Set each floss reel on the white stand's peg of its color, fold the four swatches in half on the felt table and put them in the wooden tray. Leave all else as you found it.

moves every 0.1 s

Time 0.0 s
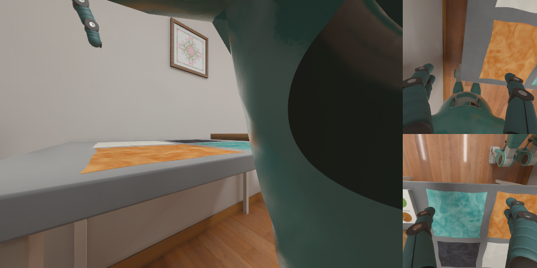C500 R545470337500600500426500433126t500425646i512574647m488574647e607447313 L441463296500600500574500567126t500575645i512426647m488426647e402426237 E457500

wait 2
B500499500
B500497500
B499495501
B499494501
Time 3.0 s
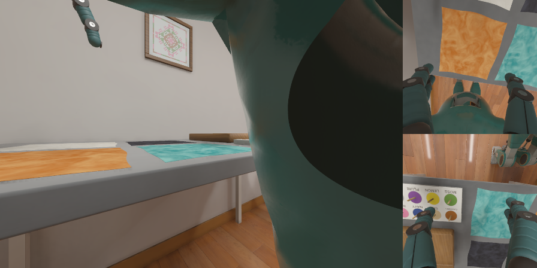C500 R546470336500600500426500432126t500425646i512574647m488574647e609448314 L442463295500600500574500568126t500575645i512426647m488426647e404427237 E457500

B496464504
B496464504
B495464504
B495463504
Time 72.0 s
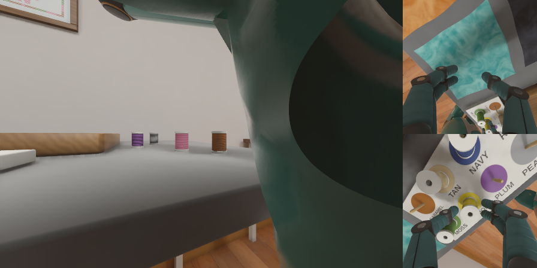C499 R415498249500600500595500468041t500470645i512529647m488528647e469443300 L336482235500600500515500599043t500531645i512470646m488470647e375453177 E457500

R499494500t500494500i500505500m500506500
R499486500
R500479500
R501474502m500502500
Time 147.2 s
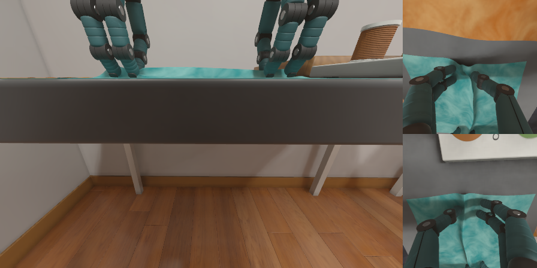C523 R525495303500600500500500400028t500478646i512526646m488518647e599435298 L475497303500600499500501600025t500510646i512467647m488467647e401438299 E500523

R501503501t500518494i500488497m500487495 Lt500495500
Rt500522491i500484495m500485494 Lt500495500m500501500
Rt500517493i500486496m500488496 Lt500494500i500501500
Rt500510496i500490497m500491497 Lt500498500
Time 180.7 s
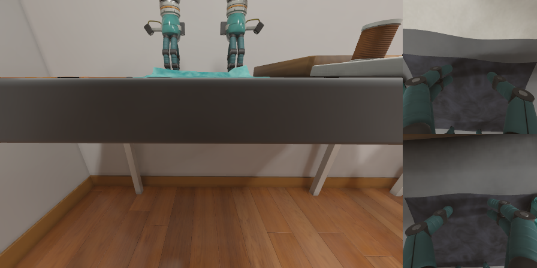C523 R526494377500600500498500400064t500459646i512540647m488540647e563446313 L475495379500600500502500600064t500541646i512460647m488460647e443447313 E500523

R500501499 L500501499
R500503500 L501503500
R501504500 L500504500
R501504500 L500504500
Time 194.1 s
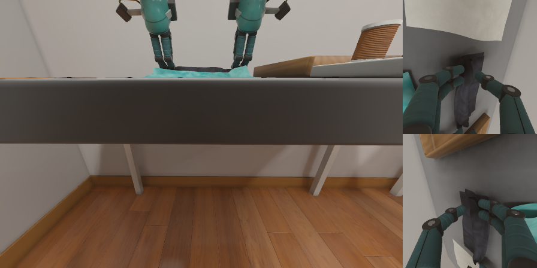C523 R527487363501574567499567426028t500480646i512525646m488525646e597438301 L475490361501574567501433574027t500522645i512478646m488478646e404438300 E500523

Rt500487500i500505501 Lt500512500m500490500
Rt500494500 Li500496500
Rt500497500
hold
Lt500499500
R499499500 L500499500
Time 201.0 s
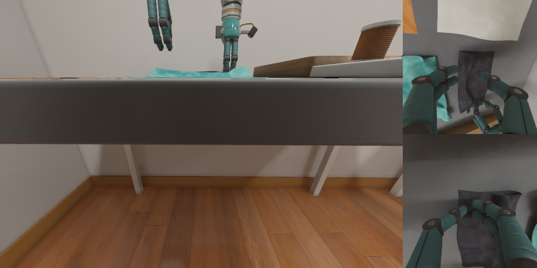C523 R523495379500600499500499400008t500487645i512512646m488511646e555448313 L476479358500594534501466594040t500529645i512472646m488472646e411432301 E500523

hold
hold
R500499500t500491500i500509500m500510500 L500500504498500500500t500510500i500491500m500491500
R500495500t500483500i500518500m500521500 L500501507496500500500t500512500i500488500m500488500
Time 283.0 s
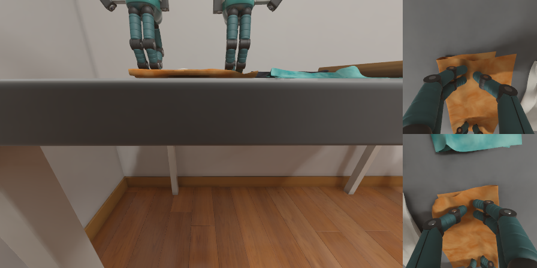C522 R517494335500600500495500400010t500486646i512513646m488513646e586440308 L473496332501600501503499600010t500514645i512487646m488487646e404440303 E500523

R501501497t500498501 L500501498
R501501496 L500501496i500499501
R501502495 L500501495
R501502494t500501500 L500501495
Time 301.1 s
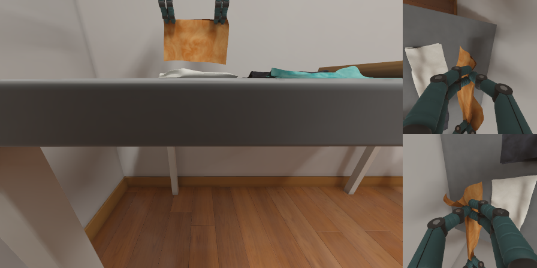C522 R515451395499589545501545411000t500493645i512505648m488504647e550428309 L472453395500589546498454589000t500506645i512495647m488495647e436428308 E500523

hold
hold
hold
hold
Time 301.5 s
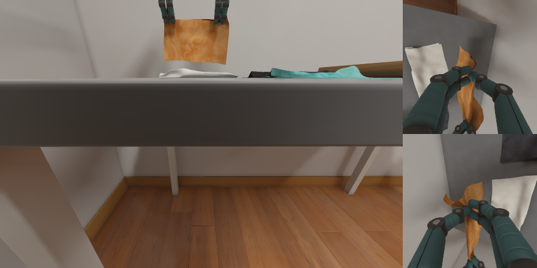C522 R515451395499589545501545411000t500493645i512505648m488504647e550428309 L472453395500589546498454589000t500506645i512495647m488495647e436428308 E500523

hold
hold
hold
hold
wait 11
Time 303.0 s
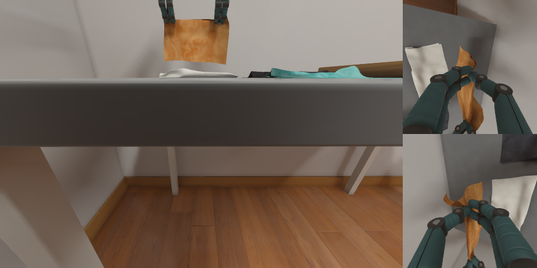C522 R515451395499589545501545411000t500493645i512505648m488504647e550428309 L472453395500589546498454589000t500506645i512495647m488495647e436428308 E500523

hold
hold
hold
hold
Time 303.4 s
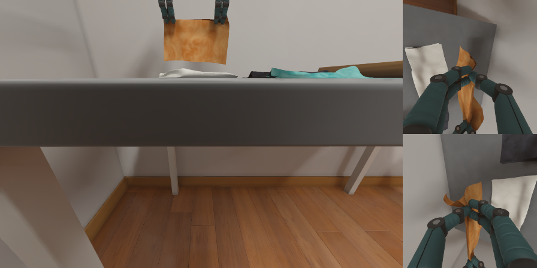C522 R515451395499589545501545411000t500493645i512505648m488504647e550428309 L472453395500589546498454589000t500506645i512495647m488495647e436428308 E500523

hold
hold
hold
hold
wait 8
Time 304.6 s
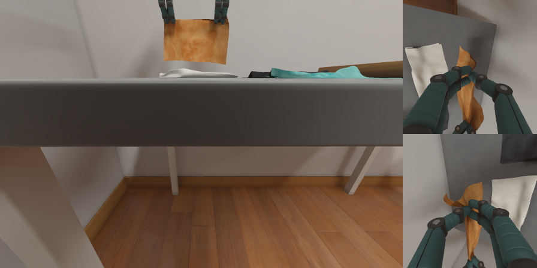C522 R515451395499589545501545411000t500493645i512505648m488504647e550428309 L472453395500589546498454589000t500506645i512495647m488495647e436428308 E500523

hold
hold
hold
hold
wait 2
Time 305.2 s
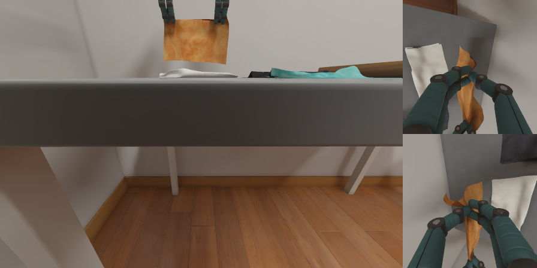C522 R515451395499589545501545411000t500493645i512505648m488504647e550428309 L472453395500589546498454589000t500506645i512495647m488495647e436428308 E500523

B500499500
B500497500
B500495500
B500492500
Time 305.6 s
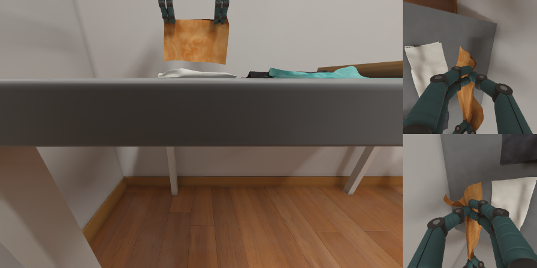C522 R515451395499589545501545411000t500493645i512505648m488504647e550428309 L472453395500589546498454589000t500506645i512495647m488495647e436428308 E500523

B500490500
B500488500
B500487500
B500485500
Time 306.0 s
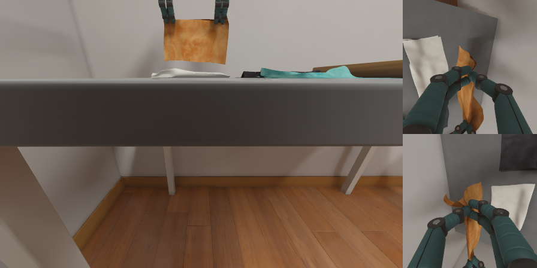C523 R515451393499589545502545411000t500493645i512506648m488504647e550427307 L471452392499589546498454589000t500506645i512495647m488495647e435428306 E500523

B500482499
B500480499
B500479500
B500478500
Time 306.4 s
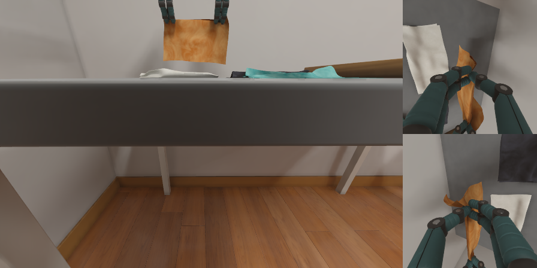C523 R515454394499589545502545411000t500493645i512506648m488504647e551430308 L472455394500589546498454589000t500507645i512495647m488495647e436431307 E500523

B500476500
B500473500
B500471499
B500470499
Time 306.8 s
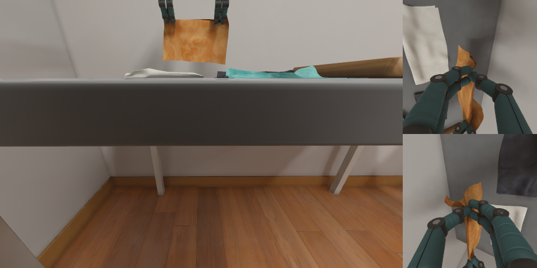C522 R516451391500589545501545411000t500493645i512506648m488504647e549428305 L472453391500589546499454589000t500507645i512495647m488495647e434428305 E500523

B500470500
B500468500
B500467499
B500466499
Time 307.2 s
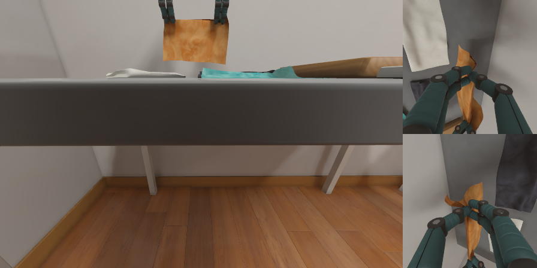C524 R521451394500589545500545411000t500493645i512506648m488504647e553428308 L478453395501589546500454589000t500507645i512495647m488495647e439428309 E500523

B500465500
B500463500
B500462499
B500461499
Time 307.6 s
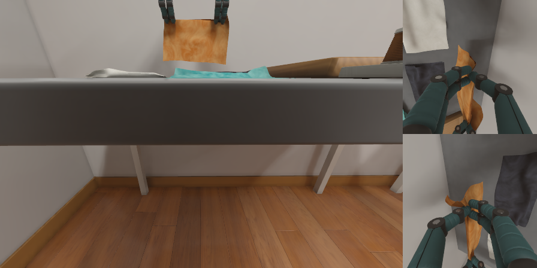C522 R518452398500589545501545411000t500493645i512506648m488504647e550428311 L474453398500589546499454589000t500507645i512495647m488495647e436429312 E500523

B500461500
B500461500
B500461499
B500460499
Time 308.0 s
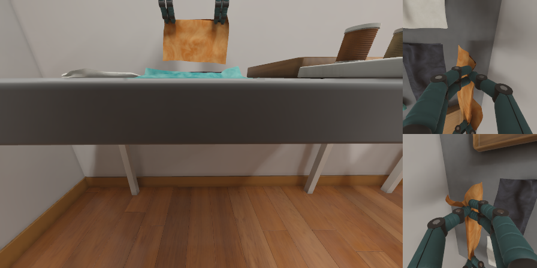C523 R519454392500589545500545411000t500493645i512506648m488504647e550430306 L475455393501589546500454589000t500507645i512495647m488495647e436431307 E500523

B500459499
B500459500
B500460500
B500460500
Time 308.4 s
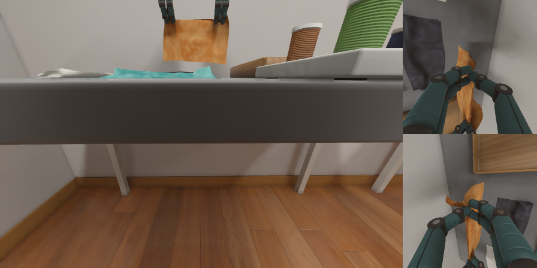C523 R515454398500589545501545411000t500493645i512506648m488504647e548431311 L472456398500589546499454589000t500507645i512495647m488495647e433431312 E500523

B500460499
B500460499
B500460499
B500461500
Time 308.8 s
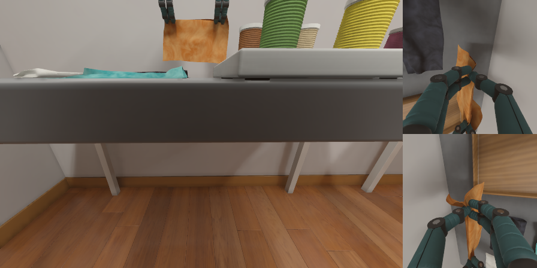C523 R516451393499589545502545411000t500493645i512506648m488504647e552428307 L472453392499589546498454589000t500507645i512495647m488495647e437428306 E500523

B500462500
B500463499
B500463499
B500464500
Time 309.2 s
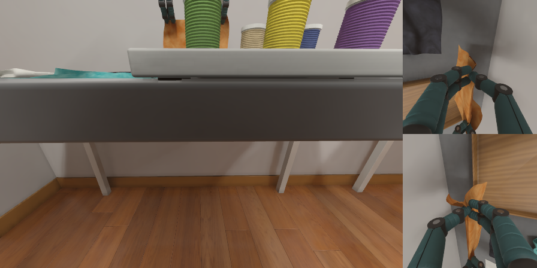C524 R516454393500589545501545411000t500493645i512506648m488504647e551431307 L473456393500589546499454589000t500507645i512495647m488495647e437431307 E500523

B500466500
B500467499
B500468499
B500469500
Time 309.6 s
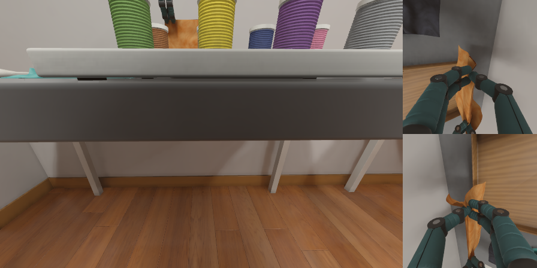C523 R519451394500589545500545411000t500493645i512506648m488504647e551428308 L475453394500589546499454589000t500507645i512495647m488495647e436428309 E500523

B500470500
B500472500
B500474499
B500475499
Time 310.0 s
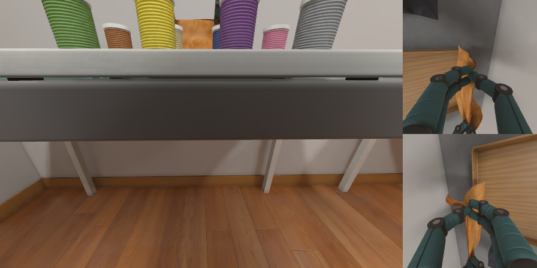C523 R518449397499589545502545411000t500493645i512506648m488504647e552426311 L475451397500589546498454589000t500507645i512495647m488495647e438426310 E500523

B500476500
B500479500
B500481500
B500482500
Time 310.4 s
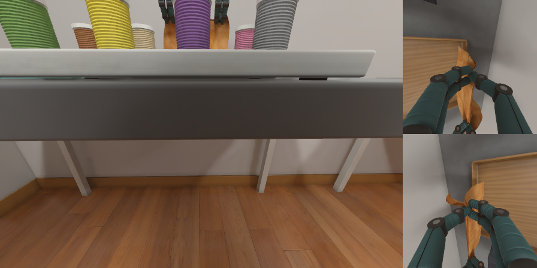C523 R517453394499589545502545411000t500493645i512506648m488504647e551429308 L474454394500589546498454589000t500507645i512495647m488495647e437430308 E500523

B500484500
B500486499
B500489499
B500491500
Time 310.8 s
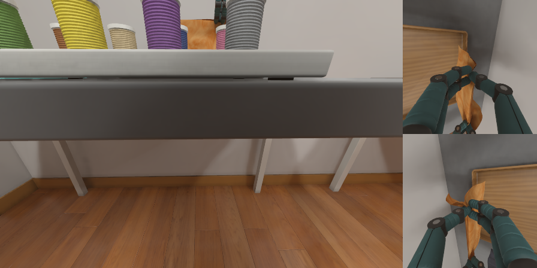C523 R517450391499589545501545411000t500493645i512506648m488504647e552426305 L474451391500589546499454589000t500507645i512495647m488495647e437427304 E500523

B500492500
B500494500
hold
B500499500
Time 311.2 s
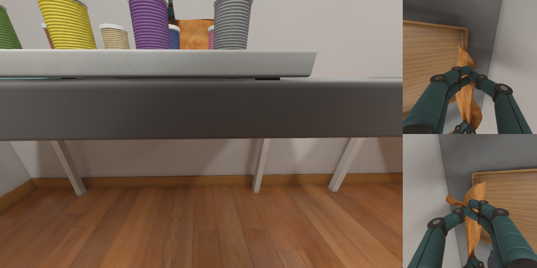C523 R516453393500589545500545411000t500493645i512506648m488504647e550429306 L473454393500589546500454589000t500507645i512495647m488495647e435430308 E500523

hold
hold
hold
R500500500 L500500500
hold
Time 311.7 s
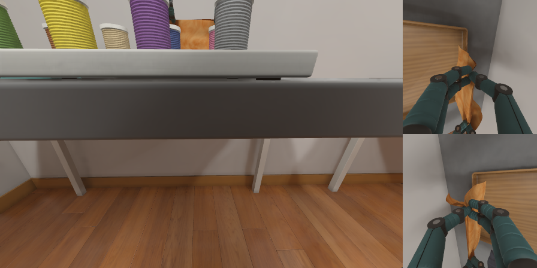C523 R516453393500589545500545411000t500493645i512506648m488504647e550429306 L473454393501589546500454589000t500507645i512495647m488495647e435430308 E500523

hold
hold
hold
hold
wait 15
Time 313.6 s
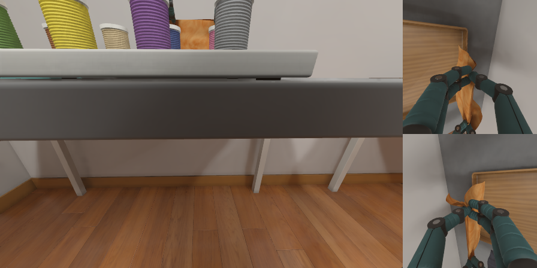C523 R516453393500589545500545411000t500493645i512506648m488504647e550429306 L473454393501589546500454589000t500507645i512495647m488495647e436430308 E500523

hold
hold
hold
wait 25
R500502500 L499502500
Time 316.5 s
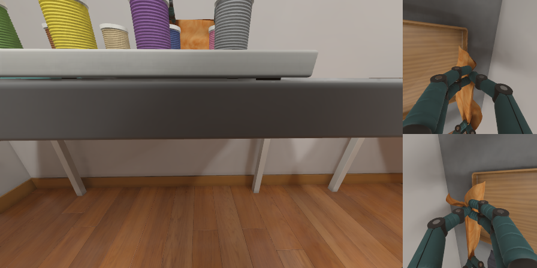C523 R516453393500589545500545411000t500493645i512506648m488504647e550429306 L473454393501589546500454589000t500507645i512495647m488495647e436430308 E500523

R500504499499500500500 L499504499499500500500
R500507499498500500500 L499507498498500500500
R500509498497500500500 L500509498497500500500
R500511497497500500500 L499511497497500500500
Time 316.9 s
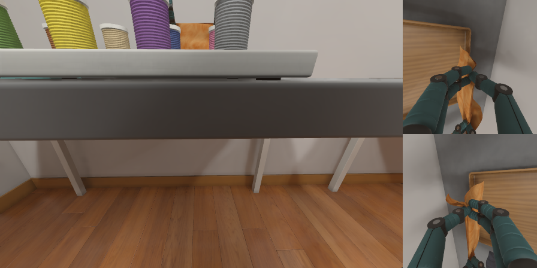C523 R516456392500590543500543410000t500493645i512506648m488504647e550430307 L473458392501590543500457590000t500507645i512495647m488495647e435431308 E500523

R500512496496500500500 L499513496496500500500
R499513496496500500500 L499514496496500500500
R499514496496500500500 L499514496496500500500
R500514495496500500500 L499513495496499500500
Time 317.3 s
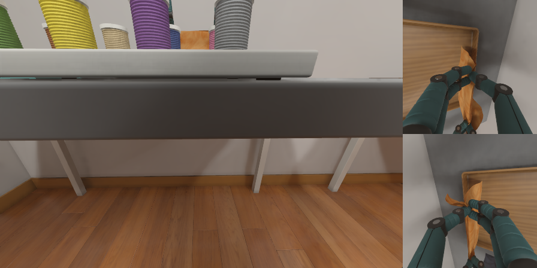C523 R515462390500593537500537407000t500493645i512506648m488504647e551433308 L472464390501593538500462593000t500507645i512495647m488495646e434433309 E500523

R500513495496500500500 L499513494496499500500
R499513495496500500500 L498513494496500500500
R499513495496500500500 L498513495496500500500
R499512494496500500500 L498513494496500500500
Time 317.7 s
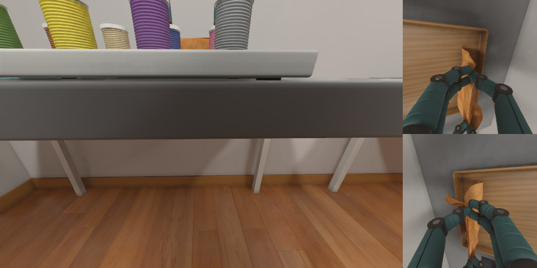C523 R515468388500595532500532405000t500493645i512506648m488504647e552435309 L472469388500595532499468595000t500507645i512495647m488495647e432435310 E500523

R500512494496500500500 L499513493496500500500
R500513494496500500500 L499512493496500500500
R500513494496499500500 L499512494496500500500
R499512494497499500500 L498513494496500500500
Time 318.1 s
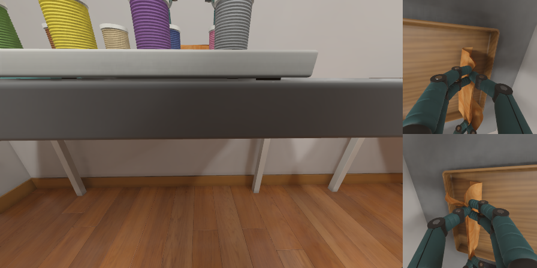C523 R515473385500596526501526404000t500493645i512506648m488504647e554437310 L471475385500596527499473596000t500507645i512495647m488495647e430438310 E500523

R499512494497500500500 L498513493496500500500
R499513494496500500500 L498512493496500500500
R499512493496500500500 L498512493496499500500
R499512493496500500500 L498513493496499501500
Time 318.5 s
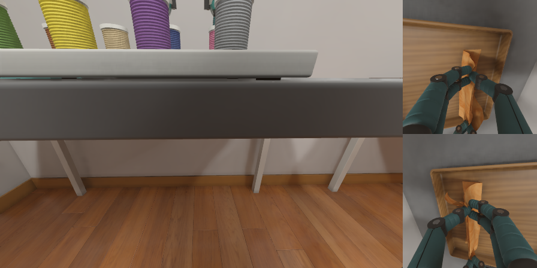C523 R514478382500598522501522402000t500493645i512506648m488504647e555440310 L471481381500598521499479598000t500507645i512495647m488495647e428440311 E500523

R499512493496500500500 L499512492496500501500
R499513493496500500500 L499512492496500500500
R499512493496500500500 L498512493496500500500
R499512494496500500500 L498512493496500500500
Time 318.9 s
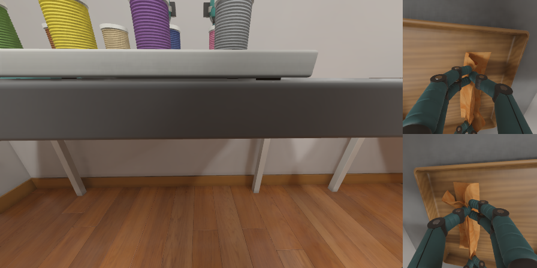C523 R513484379500599516501516401000t500493645i512506648m488504647e556442311 L470486378500599515499485599000t500507645i512495647m488495647e426443311 E500523

R499512494496500500500 L499512493496500500500
R499513493496500500500 L498512493496500500500
R499512493496500500500 L498513493496500500500
R500510495496500500500 L499511494497500500500
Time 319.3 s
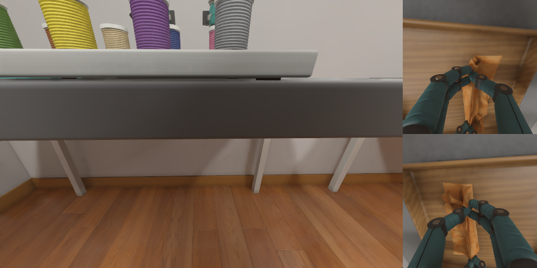C523 R513489376499599511501511401000t500493645i512506648m488504647e557445312 L470491375500599510499490599000t500507645i512495647m488495647e424445311 E500523

R500509496497500500500 L499509495497500500500
R500507496498500500500 L499506496
R500505497 L499505497
R500503499 L499503499499499500500
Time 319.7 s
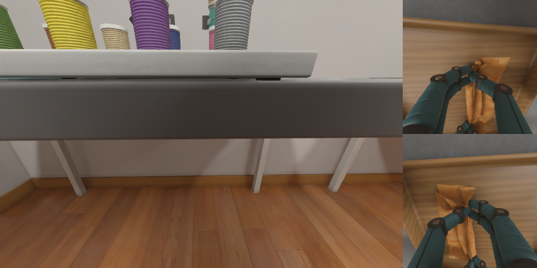C523 R512492375499600508501508400000t500493645i512506648m488504647e557446312 L469494373500600508499492600000t500507645i512495647m488495646e423447311 E500523

hold
hold
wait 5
R501500499 L499500499
R501499497 L499499497
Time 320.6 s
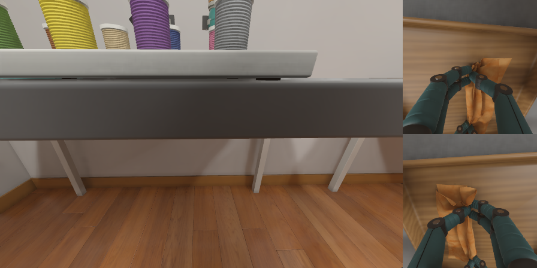C523 R512492375499600508501508400000t500493645i512506648m488504647e558446312 L469494373500600507498493600000t500507645i512495647m488495646e423447311 E500523

R501497495 L500497496
R501495493 L500495494
R500493491 L499493492501500500500
R500492490 L499492490
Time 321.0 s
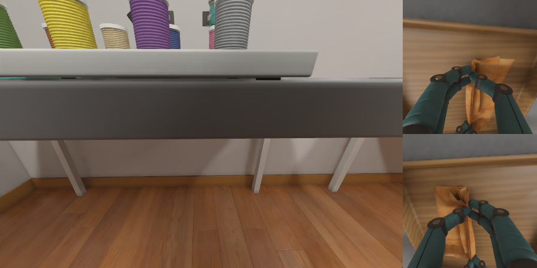C523 R512490372499600508502508400000t500493645i512506648m488503647e561445312 L469492371500600507498493600000t500507645i512495647m488495647e421446311 E500523

R501492489 L500491489
R501492488 L500491489
R501492488 L500492488
R501493487500500500500 L500493487501500500500
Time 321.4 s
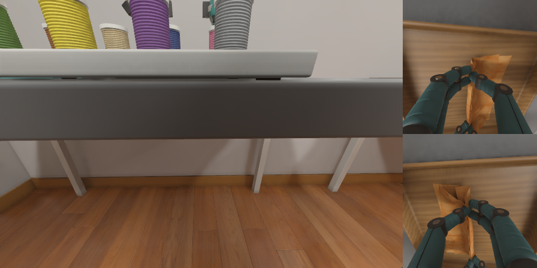C523 R512487367499600508502508400000t500493645i512506648m488503647e565443311 L469489365500600508498492600000t500507645i512495647m488495647e417444309 E500523

R501495486 L500495486
R501497486501500500500 L500496486
R501499486 L501498486
R502501485 L501500486
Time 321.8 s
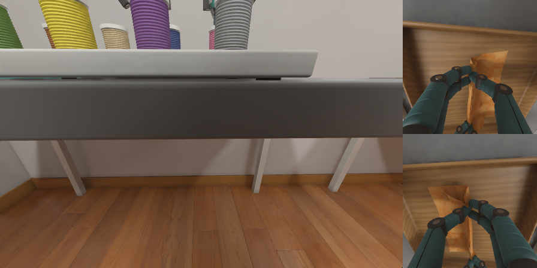C523 R513485361499600509502509400000t500493645i512506648m488503647e570442310 L470487359500600509498491600000t500507645i512495647m488495646e413443308 E500523

R502502485 L501502486
R501503486 L501502487501500501500
R501503486500500500500 L500503487
R501504486 L500503486
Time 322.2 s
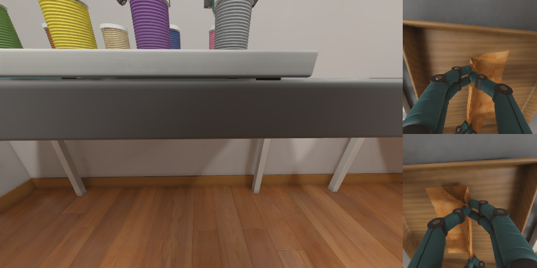C523 R513486354499600510502510400000t500493645i512506648m488504647e575442309 L470488353499600510498490600000t500507645i512495647m488495647e410443306 E500523

R501504486 L500504486
R501504486500500500500 L500504487e491498495
R501504487 L500505488500500500500
R501504488 L500505488
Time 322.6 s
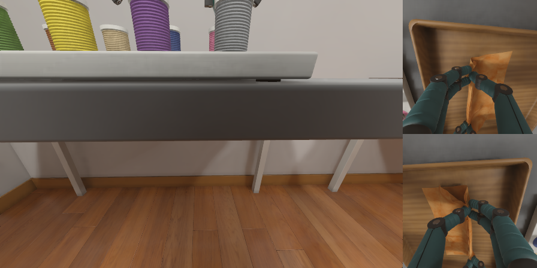C523 R513488349500599510502510401000t500493645i512506648m488504647e578443308 L470490347499599510499490599000t500507645i512495647m488495647e407443305 E500523

R501505489500500500500 L500505490500500500500
R501504491 L500503492
R501502493 L500502493
R500501495 L500502495
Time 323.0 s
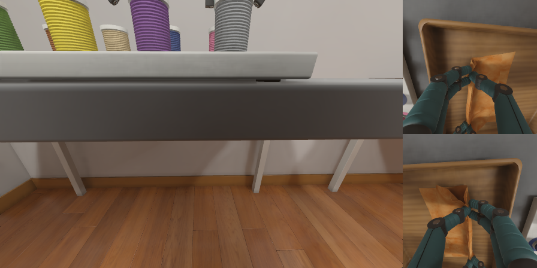C523 R513490345500599510502510401000t500493645i512506648m488504647e580443308 L471492344499599510499490599000t500507645i512495647m488495647e405443304 E500523

hold
hold
hold
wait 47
R500501501499500500500 L500500501499500500500
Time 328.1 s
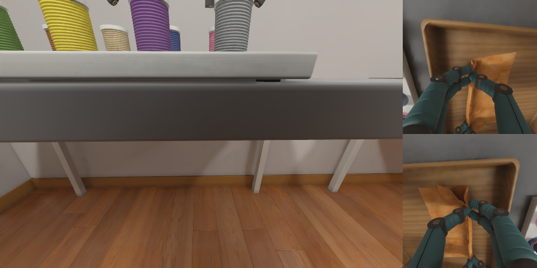C523 R513490344500599510502510401000t500493645i512506648m488504647e581443308 L470492343500600510499490600000t500507645i512495647m488495647e405443304 E500523

R500502501497500500500 L500502501497500500500
R501503501496500500500 L499503502496500500500
R501503502496500500500 L499502502496500500500
R500503502496500500500 L500502502496500500500
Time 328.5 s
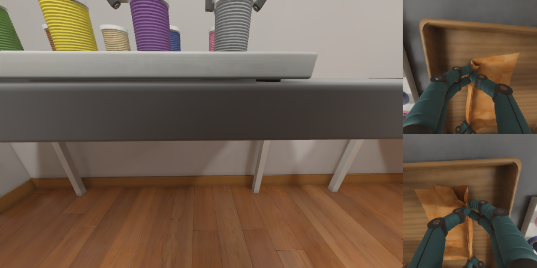C523 R513491345499600504502504400000t500493645i512506648m488504647e579445308 L470493344500600504499496600000t500507645i512495647m488495647e406444305 E500523

R500503502496500499500 L500503502496500500500
R500503502496500499500 L499503502497500500500
R500503502497500500500 L499502501497500500500
R501502501498500500500 L500502501
